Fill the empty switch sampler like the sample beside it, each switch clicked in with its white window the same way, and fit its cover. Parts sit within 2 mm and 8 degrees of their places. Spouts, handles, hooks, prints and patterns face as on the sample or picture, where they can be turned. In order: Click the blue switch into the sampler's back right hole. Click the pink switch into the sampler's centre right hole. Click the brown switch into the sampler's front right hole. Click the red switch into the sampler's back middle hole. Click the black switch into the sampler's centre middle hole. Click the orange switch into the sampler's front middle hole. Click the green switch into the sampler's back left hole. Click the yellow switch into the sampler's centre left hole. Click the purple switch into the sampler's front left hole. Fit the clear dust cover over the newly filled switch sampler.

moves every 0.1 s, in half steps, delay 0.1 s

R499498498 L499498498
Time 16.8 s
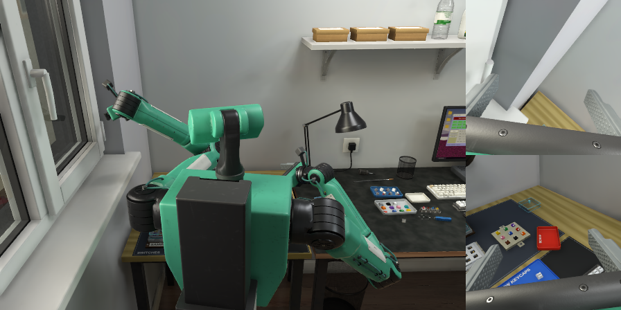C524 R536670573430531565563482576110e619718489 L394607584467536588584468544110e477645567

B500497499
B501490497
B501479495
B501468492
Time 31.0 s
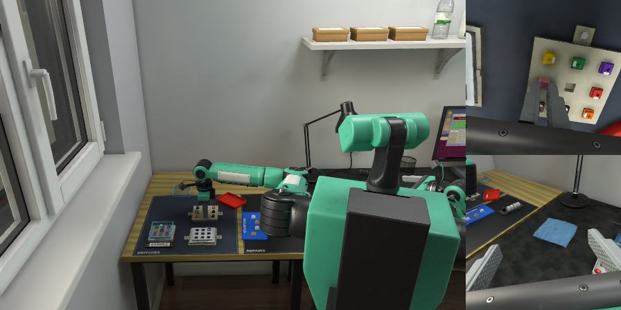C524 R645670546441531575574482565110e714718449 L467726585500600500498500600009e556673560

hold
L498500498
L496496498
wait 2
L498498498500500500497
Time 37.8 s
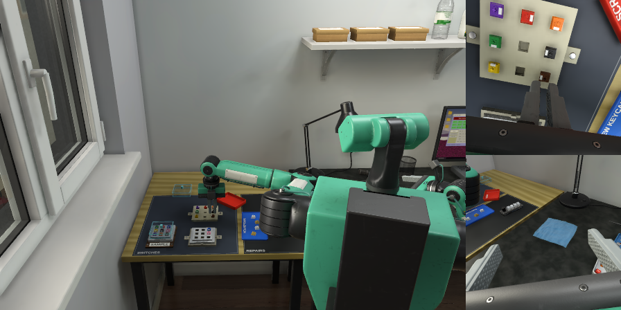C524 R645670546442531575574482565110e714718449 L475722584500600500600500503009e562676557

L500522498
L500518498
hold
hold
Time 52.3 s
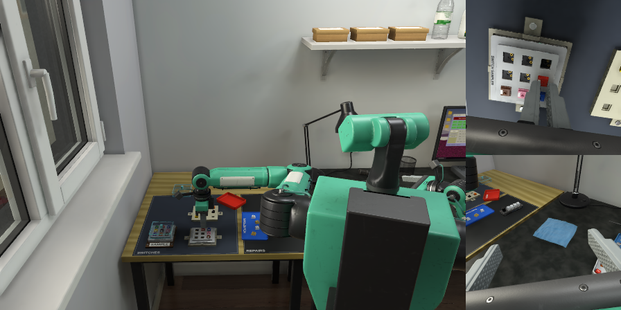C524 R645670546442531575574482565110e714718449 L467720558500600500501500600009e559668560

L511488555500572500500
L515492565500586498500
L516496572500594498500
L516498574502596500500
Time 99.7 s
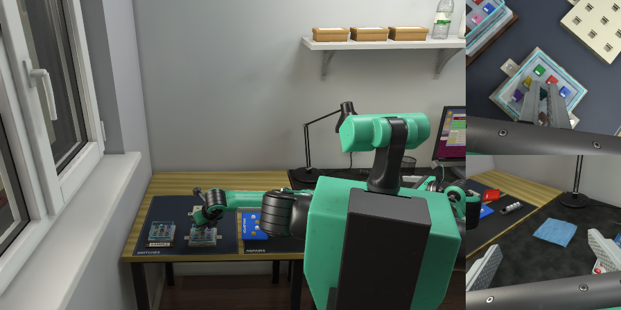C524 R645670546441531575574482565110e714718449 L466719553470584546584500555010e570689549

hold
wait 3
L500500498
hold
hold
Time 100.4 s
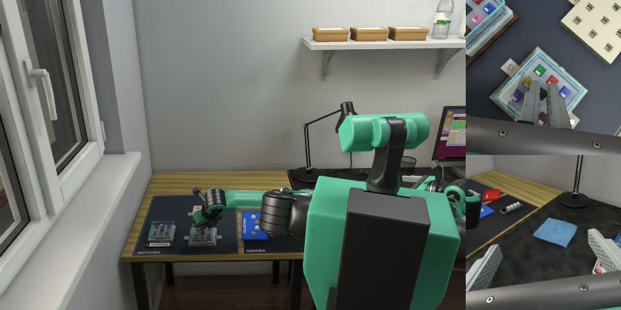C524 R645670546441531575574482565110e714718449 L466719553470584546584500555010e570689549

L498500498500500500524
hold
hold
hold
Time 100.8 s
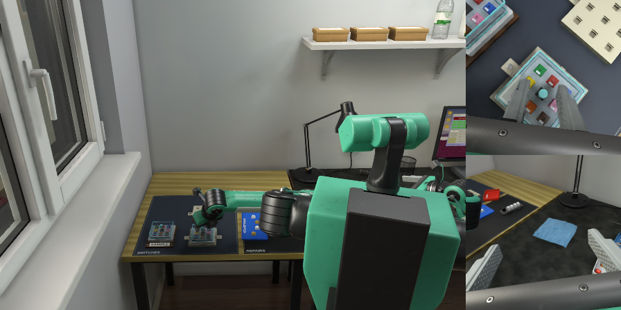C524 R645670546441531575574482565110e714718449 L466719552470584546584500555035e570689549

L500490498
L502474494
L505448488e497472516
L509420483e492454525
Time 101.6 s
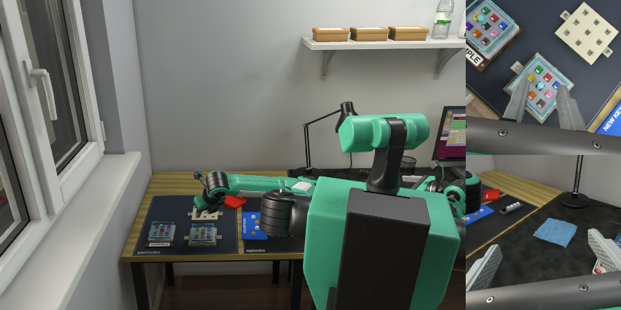C524 R645670546441531575574482565110e714718449 L469695548470584546583500555035e567672557

L503462492
L500484496
hold
hold
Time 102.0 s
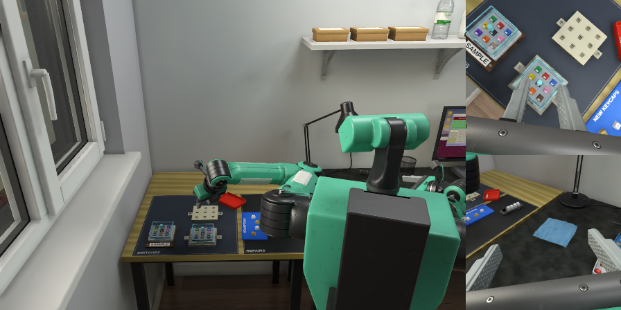C524 R645670546441531575574482565110e714718450 L469688547470584546583499555035e566666559

hold
hold
hold
hold
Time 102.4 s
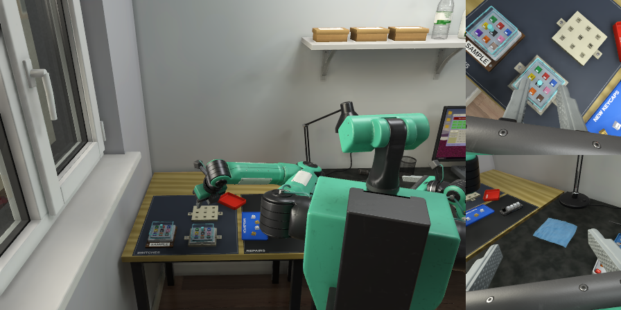C524 R645670546441531575574482565110e714718450 L469688547470584546583499555035e566666559

hold
hold
hold
hold
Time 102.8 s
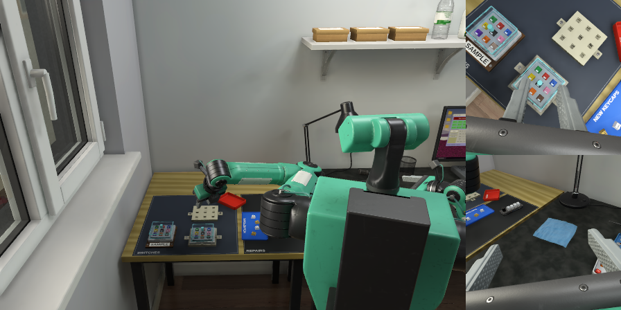C524 R645670546441531575574482565110e714718450 L469688547470584546583499555035e566666559

done
